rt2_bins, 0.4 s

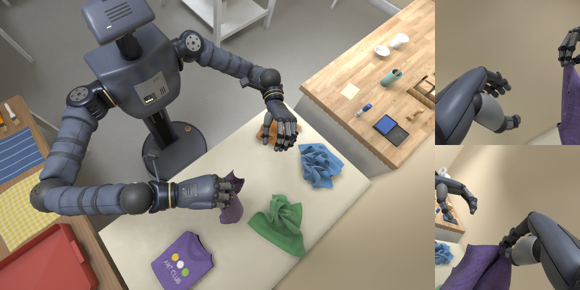R 623 -44 1294, 38 59 -71, 39 59 71, 0, tips 16 39 125, 21 50 126, 7 50 126, -12 47 122, -28 49 109. L 604 152 1259, 53 -62 -58, -67 11 -74, 50, tips 15 -14 124, 21 -79 126, 4 -79 125, -12 -80 122, -28 -82 109. Base. Camera 684 -140 1839, -29 26 -92, 63 78 2

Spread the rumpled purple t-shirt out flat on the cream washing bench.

0 130 132 130 128 128 139 255 128 128 128 128 128 128 128 128 128 128 128 128 128 128 128 120 137 103 88 143 147 123 128 128 128 128 128 128 128 128 128 128 128 128 128 128 128 128 128 128
